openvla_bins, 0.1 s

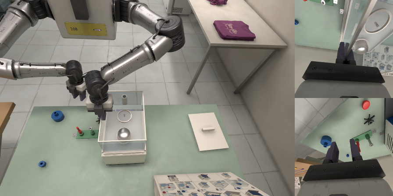R -377 -10 855, -15 72 67, 94 32 -14, 34. L -192 75 663, -7 73 68, 99 -1 10, 3. Base. Camera 877, 8 -58 -81

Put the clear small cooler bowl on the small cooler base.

128 128 128 128 128 128 92 128 129 129 128 128 128 0 128 128 128
